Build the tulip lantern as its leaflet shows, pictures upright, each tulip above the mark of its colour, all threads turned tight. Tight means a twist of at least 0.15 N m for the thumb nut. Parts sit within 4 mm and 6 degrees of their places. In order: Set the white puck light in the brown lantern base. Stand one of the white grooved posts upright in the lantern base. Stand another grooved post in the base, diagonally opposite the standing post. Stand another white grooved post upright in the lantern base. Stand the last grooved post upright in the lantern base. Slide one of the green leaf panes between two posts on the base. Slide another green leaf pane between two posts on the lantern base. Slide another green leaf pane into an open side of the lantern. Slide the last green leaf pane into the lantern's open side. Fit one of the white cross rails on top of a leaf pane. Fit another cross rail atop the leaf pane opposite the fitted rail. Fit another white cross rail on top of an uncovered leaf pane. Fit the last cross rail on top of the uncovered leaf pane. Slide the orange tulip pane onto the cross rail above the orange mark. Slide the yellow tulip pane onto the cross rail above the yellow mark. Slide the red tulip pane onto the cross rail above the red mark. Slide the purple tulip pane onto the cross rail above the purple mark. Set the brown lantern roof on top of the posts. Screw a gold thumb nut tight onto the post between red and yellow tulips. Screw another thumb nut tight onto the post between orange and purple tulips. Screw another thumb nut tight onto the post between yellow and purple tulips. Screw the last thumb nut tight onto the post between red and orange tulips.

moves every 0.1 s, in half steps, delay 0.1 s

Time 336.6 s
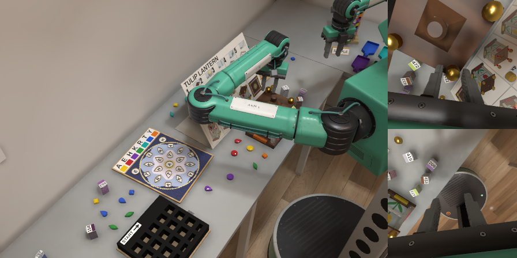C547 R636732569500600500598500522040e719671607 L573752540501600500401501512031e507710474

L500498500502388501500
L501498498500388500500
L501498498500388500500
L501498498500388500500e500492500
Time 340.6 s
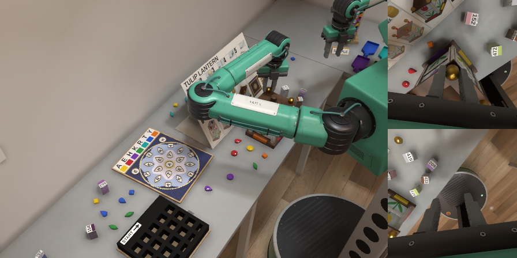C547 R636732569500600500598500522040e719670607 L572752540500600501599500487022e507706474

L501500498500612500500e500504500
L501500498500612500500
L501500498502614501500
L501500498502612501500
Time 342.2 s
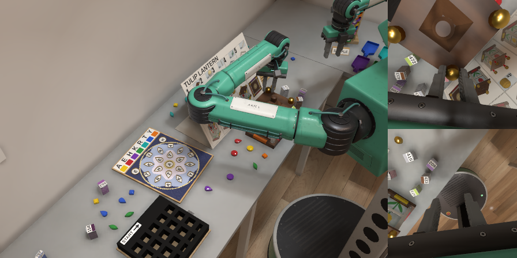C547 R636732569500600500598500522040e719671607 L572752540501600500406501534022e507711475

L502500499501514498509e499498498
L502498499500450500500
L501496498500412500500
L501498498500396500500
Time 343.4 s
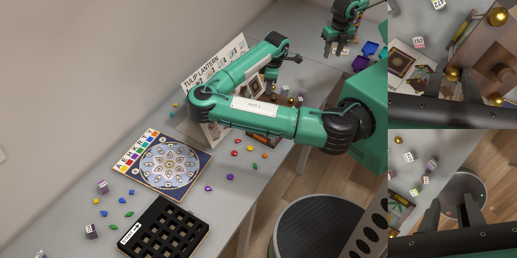C547 R636732569500600500598500522040e719671607 L573753540501600501500501400031e507709474

L501498498500388500500
L501498498500386500500
L501498498499388502500e499494502
L501498498499388502500
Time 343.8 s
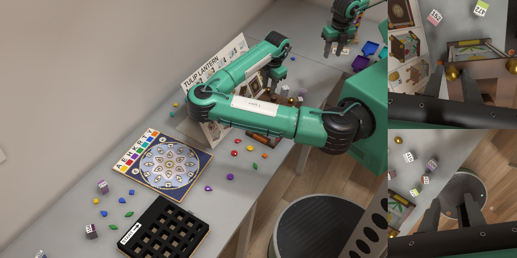C547 R635732569500600500598500522040e719670607 L572753540500600501575500434031e507707474

L502498499502388501500
Re498502499 L501500498502388501500e500492500
L501498498500388500500
L501498498500386500500
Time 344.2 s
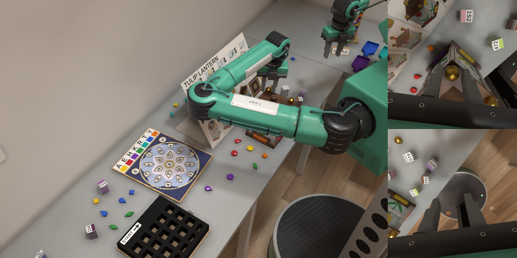C547 R636732569500600500598500522040e719670607 L572753540500600501599500513031e507705474

L501498498500386500500
L501498498500388500500e500492500
L502498499500388500500
L502498499500388500500
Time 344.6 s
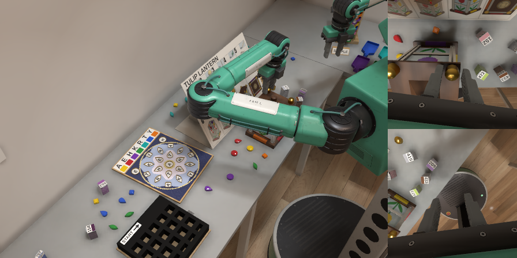C547 R635732569500600500598500522040e719670607 L572752540500600500555500583031e507704474

L501500498500388500500
L501498498500390500500e502490501
L501498498500400500500
L501498498499420502500
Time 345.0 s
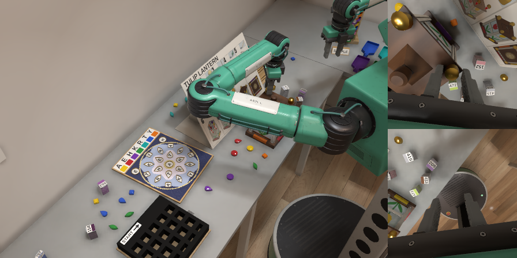C547 R636732569500600500598500522040e719671607 L572753540501600500478500598031e507703474

L502498499500454500500
L502498499500484500500
hold
hold
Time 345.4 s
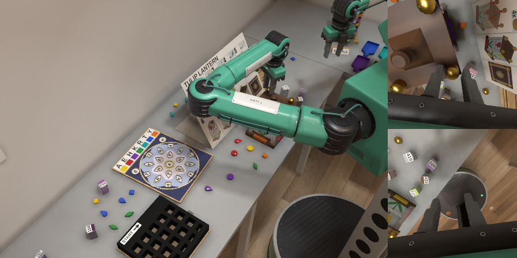C547 R636732569500600500598500522040e719670607 L572752540500600500458500591031e507702474

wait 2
L501500496
hold
L499500498
hold
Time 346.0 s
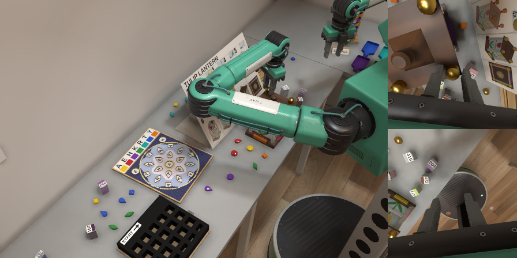C547 R636732569500600500598500522040e719670607 L572753540500600500458500591031e507703474

hold
L502498499
L502498499500518500469
L501498498500550500500
L501498498500580500500
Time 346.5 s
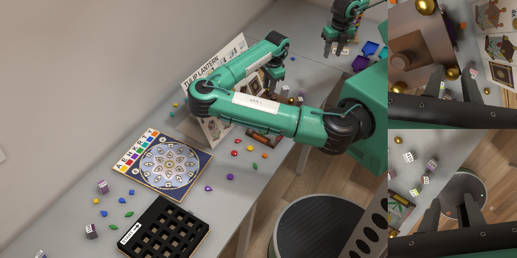C547 R636732569500600500598500522040e719670607 L572753540501600500468500595022e507703474

L501498498500598500500
L501498498500608500500e501500502
L501498498500612500500
L501498498500614500500
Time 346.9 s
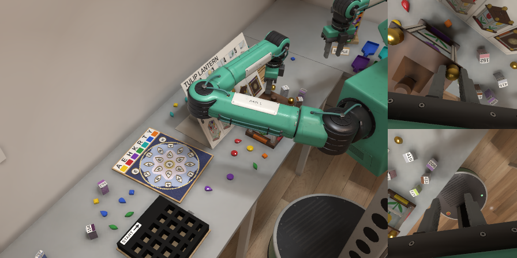C547 R636732569500600500598500522040e719671607 L572753540500600500542500591022e507704474

L501498498500612500500
L501498498500612500500
L501498498500612500500e501506502
L501498498500612500500
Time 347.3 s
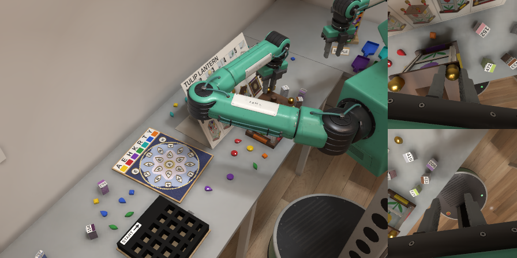C547 R636732569500600500598500522040e719670607 L572753540500600501596500529022e507706474

L501498498500612500500
L501498498500614500500e500504500
L502498499500612500500
L502498499500612500500
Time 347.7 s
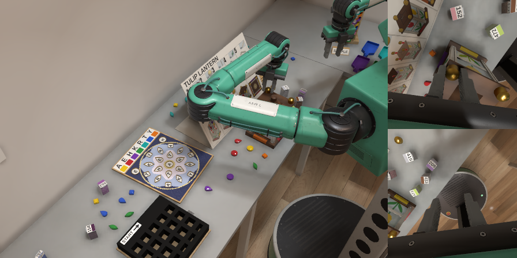C547 R635732569500600500598500522040e719670607 L572753540500600501585500447022e507707473

L502498499500612500500
L501498498500612500500
L501498498500612500500e499500502
L502498499500612500500
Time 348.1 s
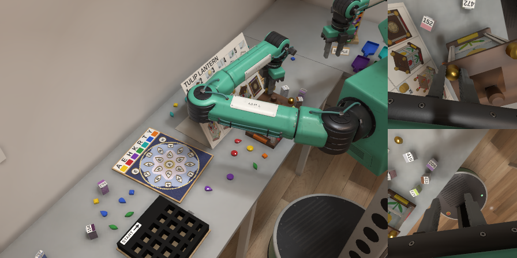C547 R636732569500600500598500522040e719670607 L572753540501600502517501401022e507708473

L502498499500614500500
L502498499500614500500
L501498498500612500500
L501498498500612500500e503502505
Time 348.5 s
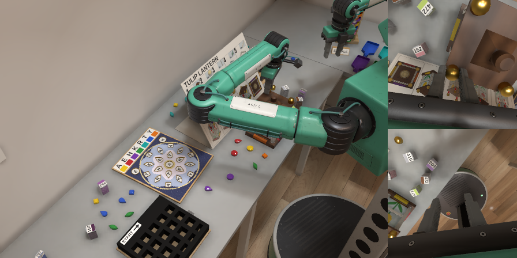C547 R635732569500600500598500522040e719670607 L572753540501600501436502423022e507710474

L501498498500612500500
L501498498500612500500
L501498498500612500500
L501498498500606500500e503500505
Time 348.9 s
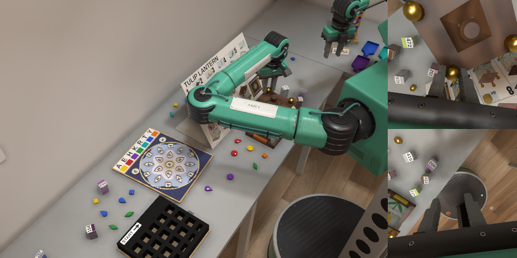C547 R636732569500600500598500522040e719670607 L572753540501600500400501497022e507711474

L501498498500592500500
L501498498500546500510
L501498498500480500509
L502498499500426500500
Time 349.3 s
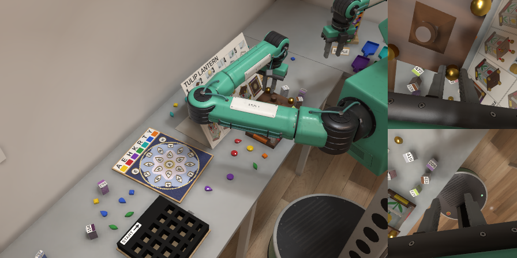C547 R636732569500600500598500522040e719670607 L572753540501600500410501543031e507711474

L502498499500398500500
L501500498500388500500e499490498
L501500498500384500500
L501498498499384502500
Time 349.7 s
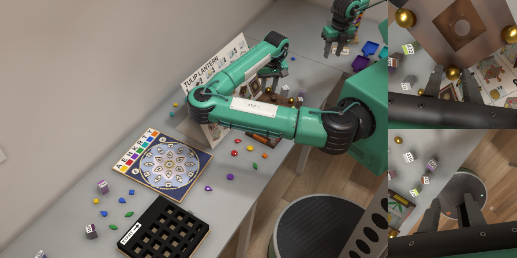C547 R636732569500600500598500522040e719671607 L572753540501600501405502468031e507709474

L502496499500384500500
L502498499502382501500
L501498498502384501500
L501498498500384500500
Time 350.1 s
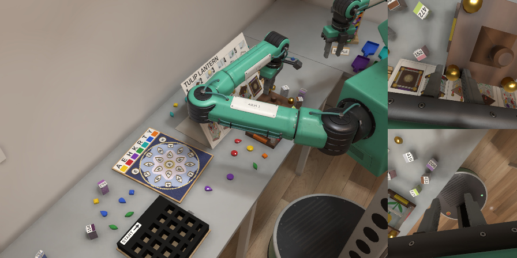C547 R636732569500600500598500522040e719671607 L572753540501600501464502407031e507709474

L501498498500384500500e501492502
L501498498500384500500
L501498498500384500500
L501500498500384500500
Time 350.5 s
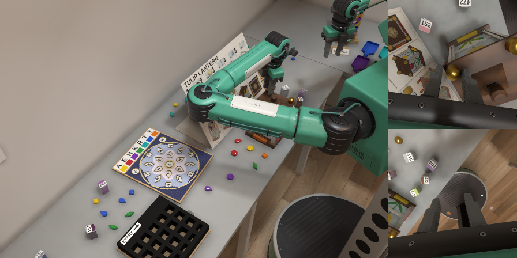C547 R636732569500600500598500522040e719670607 L572753540500600501549501413031e507708474

L501500498502382501500e500494500
L501500498502384501500
L503498497500384500500
L503498497500382500500e503494505
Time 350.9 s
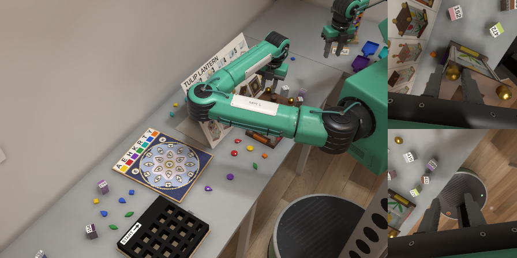C547 R636732569500600500598500522040e719670607 L572753540500600501598500482031e507707474

L501498498500384500500
L501498498500384500500
L501498498500384500500e500490500
L501498498500384500500
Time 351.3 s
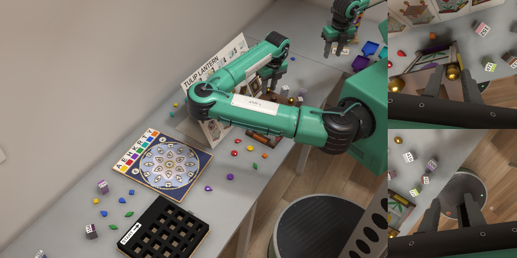C547 R636732569500600500598500522040e719670607 L572753540500600501576500565031e507705474

L502498499500384500500
L502498499500392500500
L501498498500408500500
L501498498500436500500
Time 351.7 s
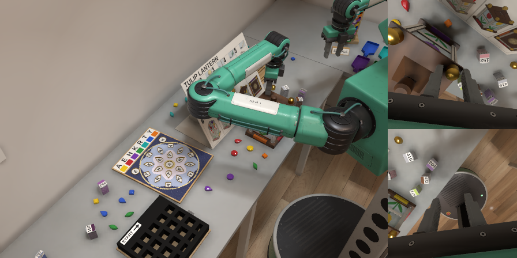C547 R636732569500600500598500522040e719670607 L572753540501600500503500600031e507704474

L501500498500470500500
hold
hold
hold
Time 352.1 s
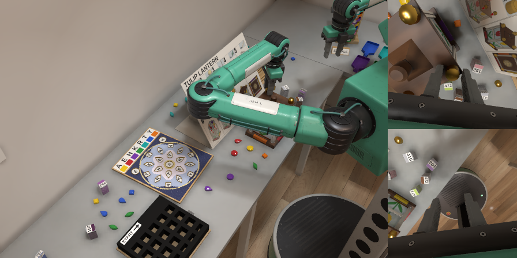C547 R636732569500600500598500522040e719670607 L572753540501600500482500598031e507704474

L501498498500534500469e500494500
L501498498500568500500
L502498499499594502500
L502498499500608500500
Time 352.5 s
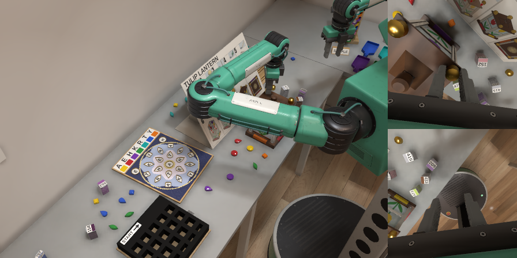C547 R636732569500600500598500522040e719670607 L572753540500600500526500597022e507704474

L501498498500616500500
L501498498500616500500
L501498498500616500500e500502500
L501498498500616500500
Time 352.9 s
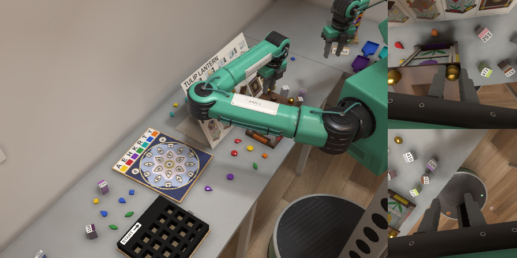C547 R636732569500600500598500522040e719670607 L572753540500600501591500542022e507705474

L501498498500616500500
L501498498500618500500
L501498498500616500500
L501498498500616500500e499502498
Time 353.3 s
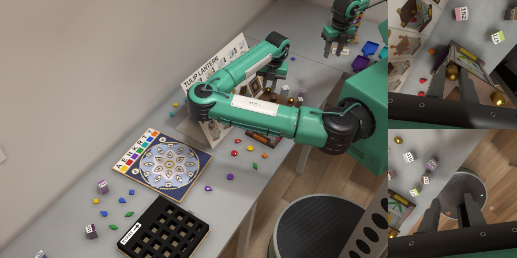C547 R636732569500600500598500522040e719670607 L572753540500600501590500456022e507707474

L501498498500616500500
L501498498500618500500
L501498498500618500500
L501498498500616500500
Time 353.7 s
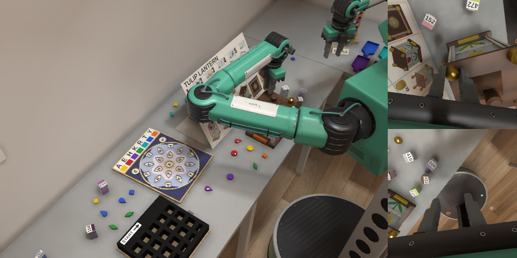C547 R636732569500600500598500522040e719670607 L572753540501600502523501403022e507708473

L501498498500616500500e501502502
L502498499500616500500
L502498499500616500500
L501498498500618500500
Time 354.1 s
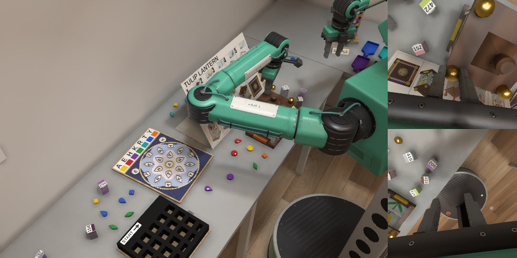C547 R636732569500600500598500522040e719670607 L572753540501600501440502420022e507709473

L501498498500618500500e501500502
L502498499500480500500
hold
hold
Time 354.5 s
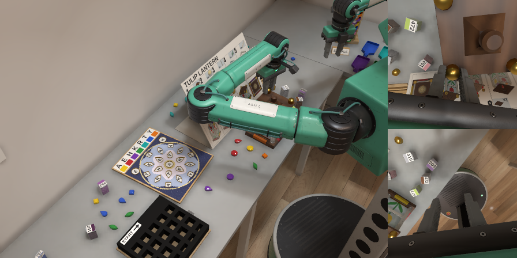C547 R636732569500600500598500522040e719670607 L572753540501600501428502430022e507709474

hold
hold
L501498498500510500500
L501498498500520500500
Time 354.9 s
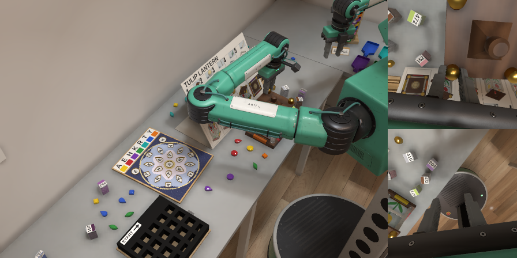C547 R636732569500600500598500522040e719670607 L572753540501600501428502430022e507709474

L501498498500518500500
hold
hold
R493498502500492500500 L502498499500502500510
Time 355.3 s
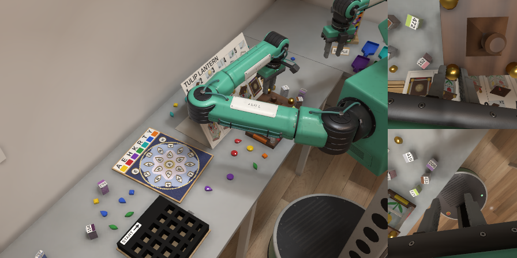C547 R636732569500600500598500522040e719670607 L572753540501600501423502436022e507709474

R481500508500480500500 L502496499500502500508
R467516516500464500500 L501484498
R455534521500450500500 L497470497
R451548522499440502500 L489454495
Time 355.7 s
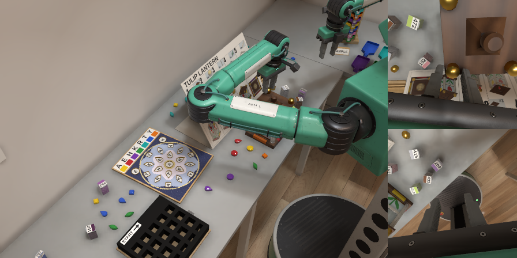C547 R629736572501600500589499546040e712674609 L572750540501600501423502436030e507708474

R453554521499434502490 L476448490
R458552520499432502500e460538512 L449466481
R460550518499432502500e463534509 L421494471499500502510
R461548517499432502500 L406518465
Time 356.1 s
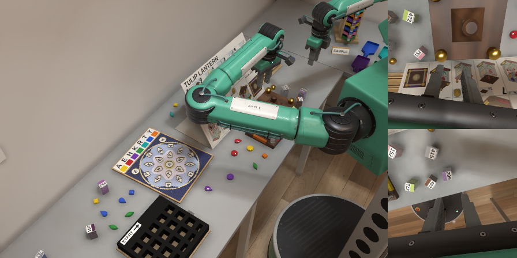C547 R619747578500600499555500583030e703682612 L561743537501600501423501437033e504706464

R462550517500432500500 L404532464
R462550519502432501500 L407536467
R464548519501434502500 L416530472
R464548519499434502500e468534504 L440518478
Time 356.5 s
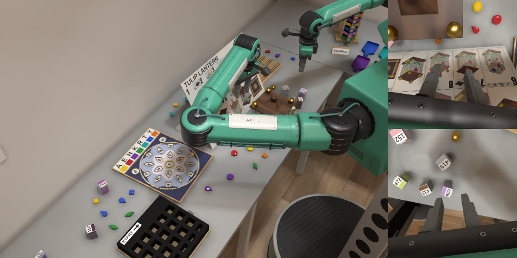C547 R610759582500600500507500600030e696691613 L540751530501600501423501437040e502710446

R461548521499432502500e463530501 L465508485
R457548522499432502500e461534500 L483502494
R455550523499432502500e453534496
R450548526499436502500
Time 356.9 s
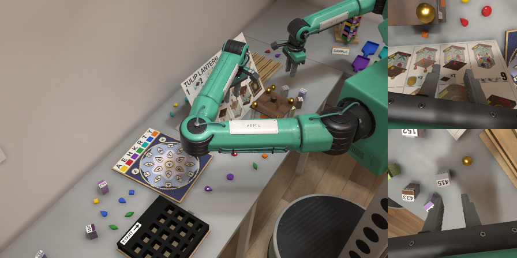C547 R600770587500600500457501590030e687697613 L535752528501600501423501436040e502710442

R447544528500444500500
R457528522500458500500
R472514513501474502500
R486504507501488502500
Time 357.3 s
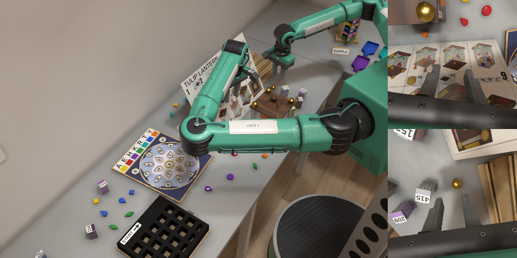C547 R591777592501600500431501572030e679702612 L535752528500600501423501436040e502711442

hold
hold
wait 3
L504498501
hold
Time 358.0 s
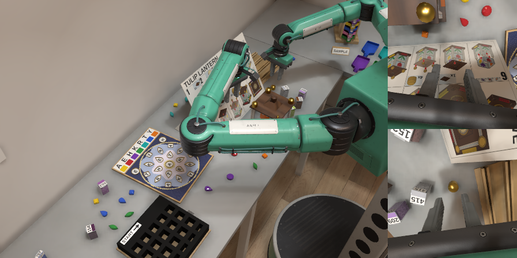C547 R590777592500600500430500571030e678703612 L535752528500600501423501436040e502711442

L504498499
hold
hold
R500518500
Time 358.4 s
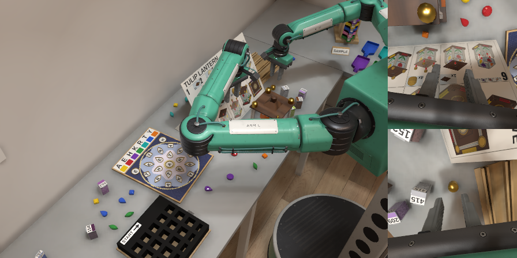C547 R590777592500600500430500571030e678703612 L535752528500600501423501437040e502711442

R500538500
R500554500 L502498501
R500556500
R502546499
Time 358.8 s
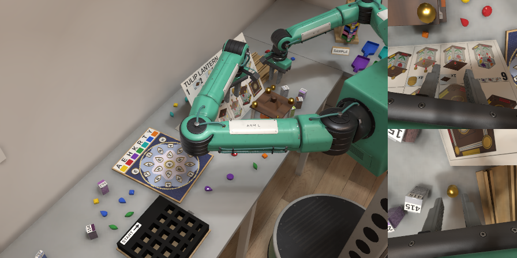C547 R590786593500600500430500571030e676709611 L535752529500600501423501436040e502711442

R502528499
R502514499
R502506499
hold
